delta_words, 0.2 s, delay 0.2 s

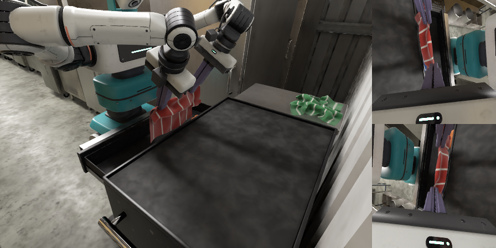R -74 276 558, -24 85 46, 68 49 -54, 2. L 20 274 678, -51 85 13, -69 -49 53, 2. Base. Camera 1382, 0 53 85, 100 0 0

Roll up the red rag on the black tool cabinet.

R right 34 up 5 near 26 tipnear 5 tipright 5 close 2 L right 35 up 5 near 27 tipnear 4 tipright 5 open 3
